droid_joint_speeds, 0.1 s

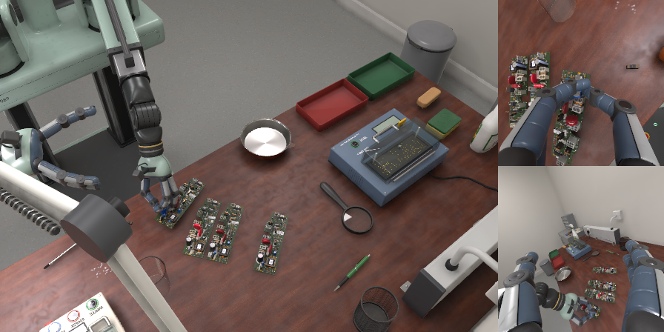R joints 21 96 101 85 -84 24, 644 -135 406, 45 89 -7, 84 -45 -29, 126, tips 0 -75 146, 12 74 147, -12 74 147. L joints -16 76 52 9 -44 41, 609 -18 48, 48 -25 -84, -79 -54 -29, 0, tips 0 9 144, 12 5 141, -12 -15 146. Torso joints 606. Camera 1271 -250 1071, -49 38 -79, 61 79 1

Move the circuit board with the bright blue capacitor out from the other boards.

[0.00, 0.00, 0.000, 0.00, 0.00, 0.00, 0.00, 0.000, 0.000, 0.000, 0.000, 0.000, 0.000, 0.000, 0.000, 0.000, 0.01, -0.08, 0.014, 0.02, 0.08, -0.03, 1.00, 0.000, 0.000, 0.000, 0.000, 0.000, 0.000, 0.000, 0.000, 0.000, 0.000]
